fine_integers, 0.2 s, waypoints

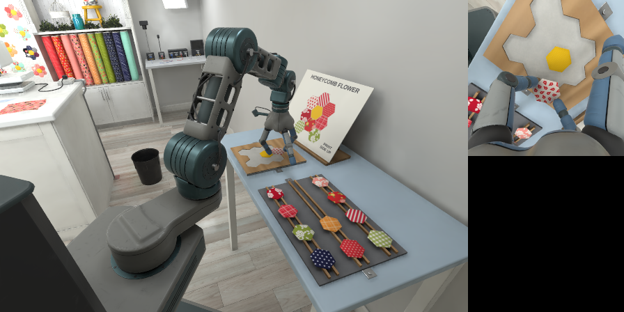R 594 -215 55, -1 0 -100, 57 -82 0, 48, tips 0 -33 157, 122 0 140, 0 34 157, -122 0 140. Base. Camera -216 -325 526, 80 29 -52, 31 -95 -4
59387,-21486,5472,-29982,-9322,164,4775,0,-3321,15734,12219,0,13986,0,3354,15714,-12153,0,14046,0,0,0

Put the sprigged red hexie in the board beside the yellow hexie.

63979,-18619,5263,-29919,-9523,57,4523,0,-3144,15666,12267,0,13948,0,3280,15657,-12163,0,14025,3,0,-3
